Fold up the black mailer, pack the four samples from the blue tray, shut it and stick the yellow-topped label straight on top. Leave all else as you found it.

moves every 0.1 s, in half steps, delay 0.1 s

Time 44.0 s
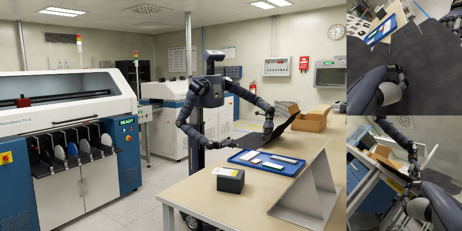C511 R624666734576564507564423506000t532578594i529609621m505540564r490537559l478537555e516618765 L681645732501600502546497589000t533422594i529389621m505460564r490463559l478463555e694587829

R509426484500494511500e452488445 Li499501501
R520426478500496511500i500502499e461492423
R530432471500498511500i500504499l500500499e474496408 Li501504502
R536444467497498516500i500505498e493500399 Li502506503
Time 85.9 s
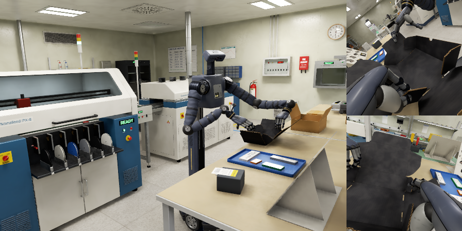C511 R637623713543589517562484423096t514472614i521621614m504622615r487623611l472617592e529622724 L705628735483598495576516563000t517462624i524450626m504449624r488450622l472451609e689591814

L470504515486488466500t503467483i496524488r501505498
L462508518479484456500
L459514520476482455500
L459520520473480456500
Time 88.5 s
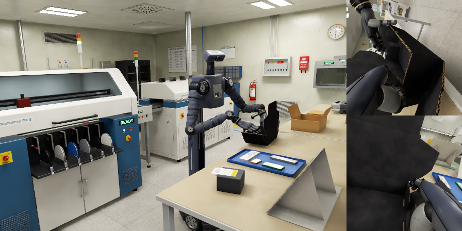C511 R648631705545588514562480424096t514471613i521621614m504622615r487623611l472617592e534623722 L691634742550576458564500577000t515462624i521450626m505450625r488451622l472451609e671607856

R516516494519500517500
R509512499511500509500
hold
R500508500
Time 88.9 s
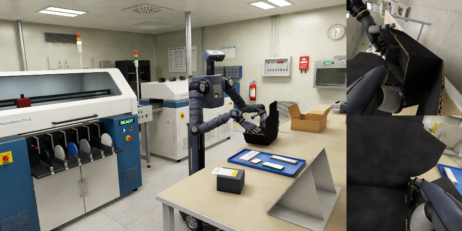C511 R650632704538589523563493422096t515471613i523625612m504622615r487623611l472617592e542622717 L691634742550576458564500577000t515462624i521450626m505450625r488451622l472451609e671607856

Ri498495503
R502506501i497494503
R502496501i497494504
R503486499i497493504
R502486494493496495500
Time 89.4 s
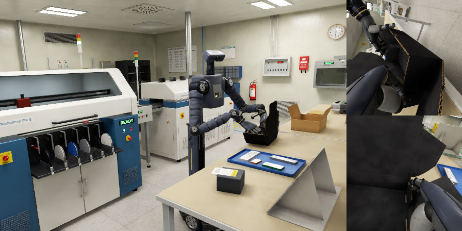C511 R650632704538589523563493422096t515471613i521623613m504622615r487623611l472617592e542622717 L691634742550576458564500577000t515462624i521450626m505450625r488451622l472451609e671607856

R504494491487494490500t501500500i500501499
R505508489492494494500i501503498
R510516487500496500500
R512518492508498506500
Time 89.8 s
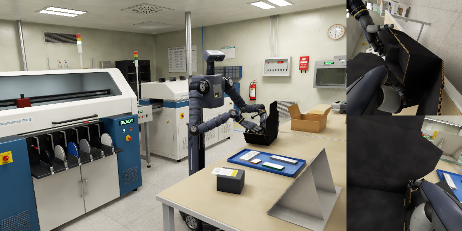C511 R650630702541589520565487425096t516471613i520620614m504622615r487623611l472617592e540622716 L691634742550576458564500577000t515461624i521450626m505450625r488451622l472451609e671607856

R510518498511498511500t498501500
R507514499508500508500t497501500
R504512500 Li497525487m500505497r501505497
Ri499498502
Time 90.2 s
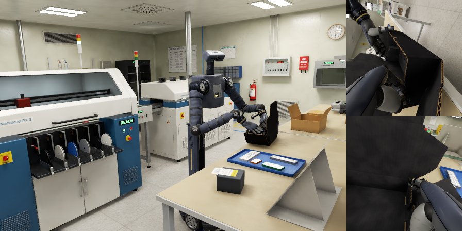C511 R652632702537590525566493425096t515472614i522624612m504622615r487623611l472617592e543621714 L691634742550576458564500577000t515461624i521450626m505450625r488451622l472451609e671607856

Ri498497502
Rt501499500 Lt503474488i498519491m500504498r500503499
Ri498496502 L500508500t501491497i499507498m500501500r500501500
L500502500t500501500i500499500m500499500r500499500l500499500
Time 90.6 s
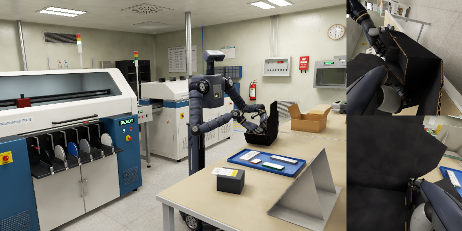C511 R652632702538589524566493425096t515471613i522624613m504622615r487623611l472618592e543621714 L691634742550576458564500577000t515462624i521449626m505450624r488451622l472451609e671607856

Ri497495503 Lt500502500i500498500m500498500r500498500l500497500
L500498500t500502500i500496501m500496500r500496500l500496500
L495476507t500502499i500495500m500495500r500495500l500495500
Ri497494503 L489452511t501510499i500481499m500488500r500485500l499484500
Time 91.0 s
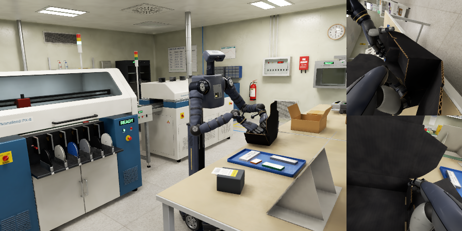C511 R652632702538589524566493425096t515471614i522624613m504622615r487623611l472618592e543621714 L691633743549577459564500577004t515466624i521449626m505447625r488448622l473447609e671607856

L486442513t500519499i500473499m500485500r500481501l500480500
Ri497493503 L487442516503498503500t500523501i500474499m500477501r500480500l500478501
Rt501501499 L501450529510492524500t500513501i500484500m499482501l500487500
Ri496493503 L517458542515486547500r500489500l501489499
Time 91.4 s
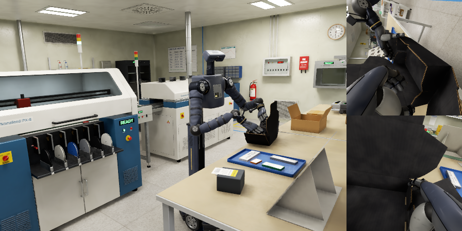C511 R652632702538589524566492425096t515471614i522624613m504622615r487623611l472618592e543621714 L687620747547579461563501578049t515487624i521421626m505425625r488426622l472423610e674603858

Ri496492504 L525460548517482557500m499496500r500492500e527468509
Rt501496498 L526462550519482558500e521472507
Rt502496498 L528462557519482558500m500499500
Rt502497498i497491504 L535464567517482553500
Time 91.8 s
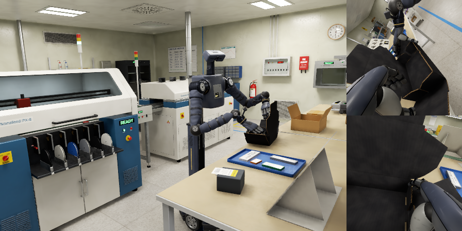C511 R652632702538589524566492425096t515471613i521623613m504622615r487623611l472618592e543621714 L691612758514596476549514586056t515489625i521418626m504418625r488417622l473416609e680597860

L547476583508486538500
Rt500501500i498494503r500498502l500499501 L557486596500490522500
Rt499505504i499495503m500498501r500494505l500496504 L559494601495494511500e473470569
Rt499506504i499496502 L556504593493496506500e468484554
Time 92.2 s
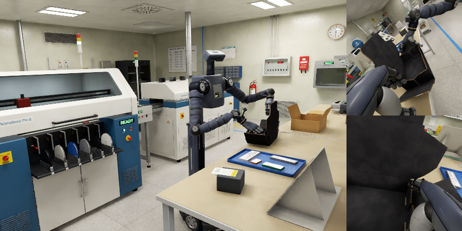C511 R652632702538589524566492426096t516468611i522623613m504622615r487622612l472617593e543621714 L700607778492598480536522591056t515489625i521418626m504418625r488417622l473416609e680588871

L532542557490500504500
Rt500504502 L507582518487504505500
Rt500504502i499494504m500499501r500499500l500499501 L496602500484504506500
Rm500498501r500498501 L491598496484504506500
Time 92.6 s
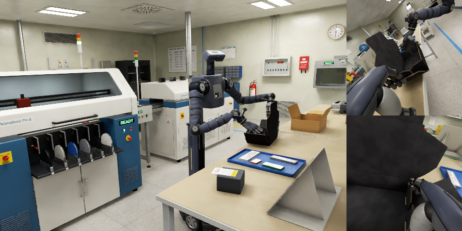C511 R652632702538589524566493425096t516474615i522624613m504620616r487617616l472614595e543621714 L705618788488595470536532588056t515489625i521418626m504418625r488417622l473416609e671591878

Rt500503501i498492504m500497501r500498501l500498502 L483576484487502505500
Rt499503501i498492504m500497501r500498502l500498502 L478548469490502504500
Rt499501501m500499501r500498501 L476516464482502507500
Rt499499500i499498502 L480490465474500511500
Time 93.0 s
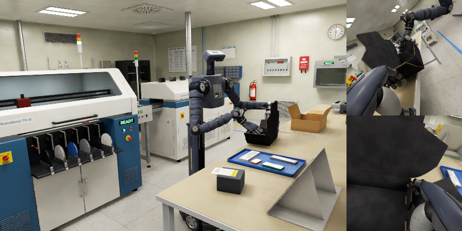C511 R652633702537590525566493425096t516476616i522618616m504618617r487615618l472611597e543621714 L701632783483590460536543583056t515489625i521418626m504418625r488417622l473416609e664601874

L488488482481498509500
Rt500499499i499500500
L500500500
Rt499499499i499500499 L501500498
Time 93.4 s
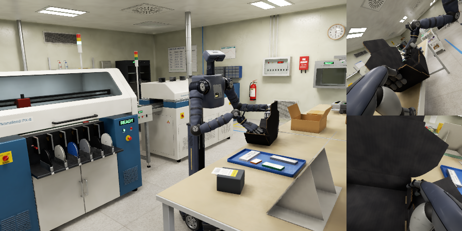C511 R652633702536590525566494425096t516475615i522617617m504618618r488613618l472610598e543621714 L699630780479584450533554577056t515489625i521418626m504418625r488417622l473416609e661606871

L500496496500502500500
R500508500i499501500 L493480482496506500500
R500510500 L486464466492508503500
Rt500499499 L486460455494512504500
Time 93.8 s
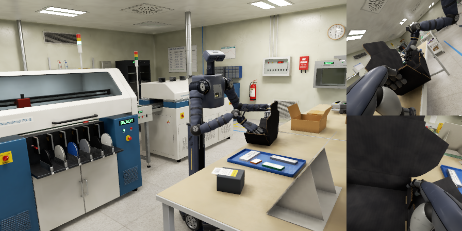C511 R652633702536590525566494425096t515475615i522618617m503619618r488613618l472610598e543621714 L697626777477583449535556575056t515489625i521418626m504418625r488417622l473416609e662606870

L488464447497514503500
Rm501500500 L487470443497514501500
Rt499497499 L486476442500514500500
L484484445500510500500
